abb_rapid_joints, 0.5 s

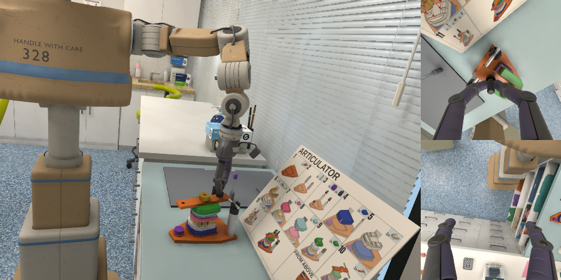R joints 142 28 -98 117 -84 49 89, 285 -197 424, 0 0 -100, 0 100 0, 126, tips 0 -74 146, 0 74 147. L joints 103 47 -126 81 -65 13 -97, 421 432 138, 0 0 -100, 76 -65 0, 5, tips 0 11 145, 0 -11 145. Torso joints 675. Base. Camera 1106 102 509, -88 36 -30, 33 93 15
T_ROB_R: MoveAbsJ [142.5,28.1,-98.3,117.5,-83.6,48.5,88.8], vmax, fine, tool0;
T_ROB_R: g_MoveTo 126.1;
T_ROB_R: Set_thumb [0.0,-74.4,146.1];
T_ROB_R: Set_index [0.0,73.6,146.7];
T_ROB_L: MoveAbsJ [102.9,47.4,-126.1,80.7,-64.8,12.5,-97.1], vmax, fine, tool0;
T_ROB_L: g_MoveTo 5.5;
T_ROB_L: Set_thumb [0.0,11.2,144.7];
T_ROB_L: Set_index [0.0,-10.8,145.2];
Set_torso [674.9];
Set_base [0.0,0.0,0.0];

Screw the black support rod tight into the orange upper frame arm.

T_ROB_L: MoveAbsJ [103.6,47.6,-127.7,81.3,-63.2,13.0,-149.1], vmax, fine, tool0;
T_ROB_L: g_MoveTo 0.0;
T_ROB_L: Set_thumb [0.0,-5.5,136.4];
T_ROB_L: Set_index [0.0,15.2,131.0];
